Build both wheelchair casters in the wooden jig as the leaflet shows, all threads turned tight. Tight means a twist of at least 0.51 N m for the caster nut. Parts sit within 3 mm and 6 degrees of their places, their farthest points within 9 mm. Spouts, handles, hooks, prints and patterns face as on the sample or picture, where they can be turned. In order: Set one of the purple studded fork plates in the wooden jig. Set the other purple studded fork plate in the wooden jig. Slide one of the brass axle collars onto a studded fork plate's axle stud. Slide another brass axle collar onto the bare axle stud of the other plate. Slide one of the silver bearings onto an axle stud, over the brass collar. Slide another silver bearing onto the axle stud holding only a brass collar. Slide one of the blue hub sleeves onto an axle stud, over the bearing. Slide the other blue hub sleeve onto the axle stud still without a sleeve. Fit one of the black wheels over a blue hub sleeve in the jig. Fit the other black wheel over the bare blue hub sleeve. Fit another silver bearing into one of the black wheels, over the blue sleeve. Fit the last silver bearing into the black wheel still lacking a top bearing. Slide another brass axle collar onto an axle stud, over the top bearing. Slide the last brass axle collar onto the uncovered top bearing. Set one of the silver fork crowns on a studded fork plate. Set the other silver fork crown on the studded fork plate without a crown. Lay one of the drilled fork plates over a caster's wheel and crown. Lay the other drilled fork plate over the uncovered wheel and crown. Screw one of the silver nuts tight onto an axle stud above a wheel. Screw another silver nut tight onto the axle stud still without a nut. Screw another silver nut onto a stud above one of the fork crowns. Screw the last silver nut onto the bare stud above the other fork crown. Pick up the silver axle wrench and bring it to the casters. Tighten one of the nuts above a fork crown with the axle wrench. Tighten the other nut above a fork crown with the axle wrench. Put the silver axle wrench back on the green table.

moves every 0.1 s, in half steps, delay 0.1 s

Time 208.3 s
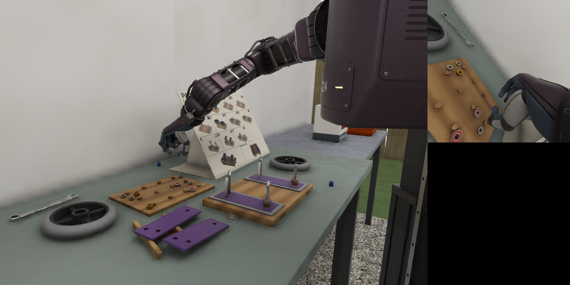C512 R474551442502599513411496544011t515522591i515556592m505537562r492534555l482533550e540483470

B520492539
B514494528
B508497516
hold
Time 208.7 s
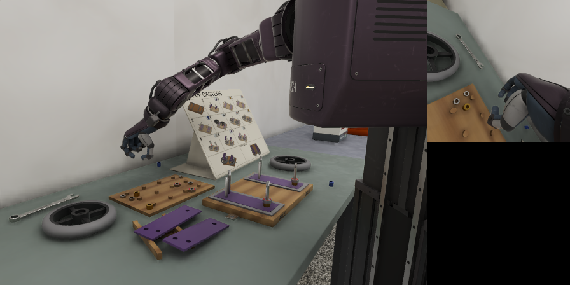C512 R453551432500599513406496533011t515522591i515556592m505537562r492534555l482533550e515483468

hold
hold
hold
hold
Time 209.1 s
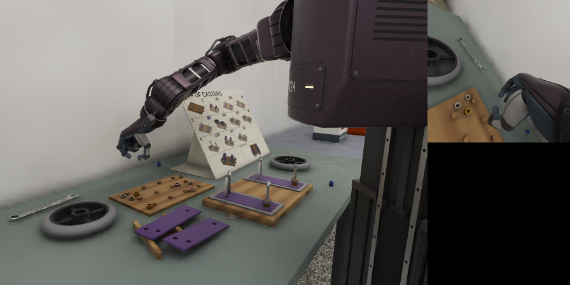C512 R453551432500599513405495532011t515522591i515556592m505537562r492534555l482533550e515483468

hold
hold
R501502510502508500500
R499506528502518500500
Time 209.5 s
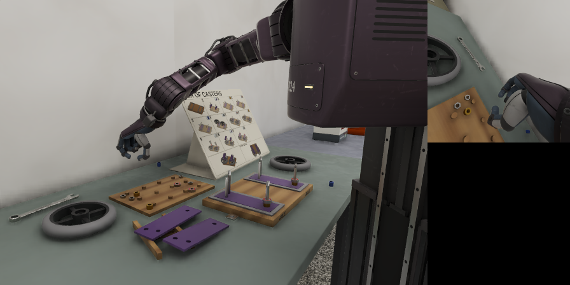C512 R453551432500599513406495533011t515522591i515556592m505537562r492534555l482533550e515483468

R497512553504530500500
R494518573506542499500
R494522587506552497500
R492522593506556497500
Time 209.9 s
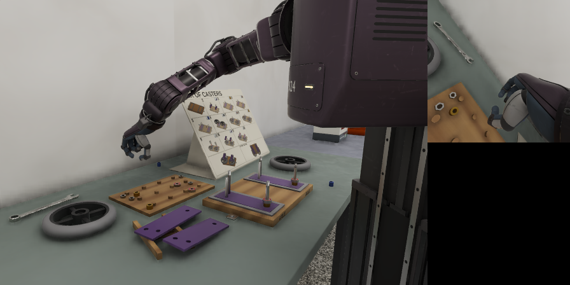C512 R452554444504599515416495554011t515522591i515556592m505537562r492534555l482533550e515483468

R491522597508558497500
R491522597508558497500
R493522597508558495500
R493522597506558495500e462508481
